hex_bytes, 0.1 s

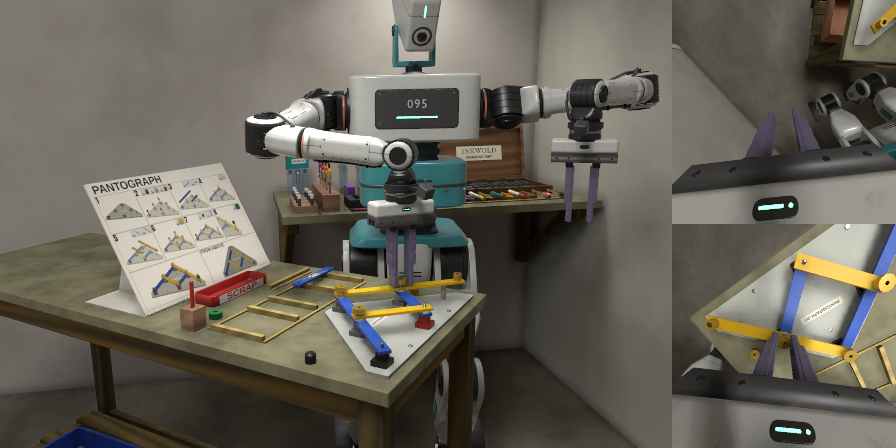R 127 376 1156, 0 100 -1, -94 0 -33, 23. L 522 268 1242, 0 100 0, -94 0 33, 31. Base. Camera 435, 0 22 98, 100 2 0

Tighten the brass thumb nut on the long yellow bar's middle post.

80180180080A7E8AA9E53800800800800800800C1A800800800
